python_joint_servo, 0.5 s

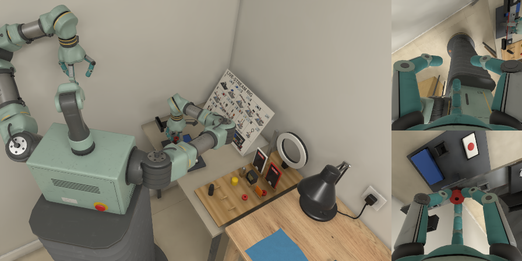R joints 74 37 -89 95 -134 99 50, 508 -188 150, 0 0 -100, -93 36 0, 22, tips 0 -19 146, 18 8 146, -15 12 146. L joints 124 38 -79 108 -107 142 -22, 364 171 571, -1 0 -100, 69 -72 -1, 59, tips 0 38 139, 32 -19 139, -32 -19 139. Torso joints 493. Base. Camera -520 -392 1340, 68 7 -73, 17 -98 6
right.servo_j([1.289, 0.639, -1.556, 1.665, -2.346, 1.729, 0.877])
right.gripper.move(0.022)
right.move_thumb(0.000, -0.019, 0.146)
right.move_index(0.018, 0.008, 0.146)
right.move_middle(-0.015, 0.012, 0.146)
left.servo_j([2.172, 0.659, -1.372, 1.876, -1.875, 2.485, -0.390])
left.gripper.move(0.059)
left.move_thumb(0.000, 0.038, 0.139)
left.move_index(0.032, -0.019, 0.139)
left.move_middle(-0.032, -0.019, 0.139)
torso.move(0.493)
base.move(0.000, 0.000, 0.000)

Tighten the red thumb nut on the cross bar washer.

right.servo_j([1.246, 0.640, -1.486, 1.671, -2.404, 1.794, 1.241])
right.gripper.move(0.007)
right.move_thumb(0.000, 0.006, 0.131)
right.move_index(-0.016, -0.008, 0.122)
right.move_middle(0.011, -0.011, 0.124)
left.servo_j([2.172, 0.659, -1.370, 1.879, -1.874, 2.486, -0.388])
left.move_thumb(0.000, 0.038, 0.140)
left.move_index(0.033, -0.019, 0.139)
